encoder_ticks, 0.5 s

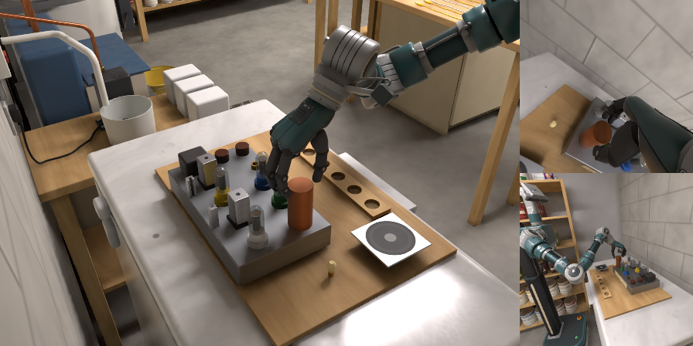R joints 50 27 -37 105 35 -92 34, 596 -72 154, 1 4 -100, 98 18 2, 51, tips 15 14 124, 24 80 125, 6 79 126, -10 43 57, -22 40 52. Torso joints 713. Base. Camera 854 516 652, -25 -76 -60, -94 34 -4
2612,2353,1628,3241,2447,997,2430,51,15,14,124,24,80,125,6,79,126,-10,43,57,-22,40,52,713,0,0,2048

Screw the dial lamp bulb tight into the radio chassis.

2670,2291,1593,3245,2418,920,2472,58,15,10,124,24,83,125,6,83,125,-10,40,65,-22,39,59,713,0,0,2048
